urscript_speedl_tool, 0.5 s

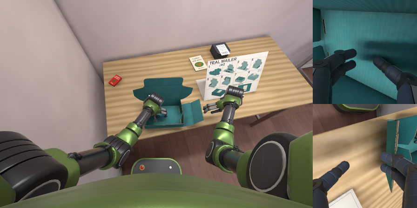R 348 882 377, -52 86 -3, -85 -52 -4, 55, tips 0 -37 145, 12 35 146, -12 36 146. L 35 938 370, 45 89 3, -89 45 -5, 29, tips 0 24 145, 12 -23 146, -12 -23 146. Base. Head 0 64. Camera 1747, 0 90 44, 100 0 0

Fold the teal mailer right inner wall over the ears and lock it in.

speedl(in_tool([0.000, 0.162, 0.034, -0.18, 0.01, 0.00]), a=5) # right
rq_move(143) # right
set_thumb([0.000, 0.000, 0.000]) # right
set_index([0.000, 0.000, 0.000]) # right
set_middle([0.000, 0.000, 0.000]) # right
speedl(in_tool([0.000, 0.000, 0.000, 0.00, 0.00, 0.00]), a=5) # left
rq_move(147) # left
set_thumb([0.000, 0.000, 0.000]) # left
set_index([0.000, 0.000, 0.000]) # left
set_middle([0.000, 0.000, 0.000]) # left
set_base([0.000, 0.000, 0.000])
set_head([0.00, 0.00])
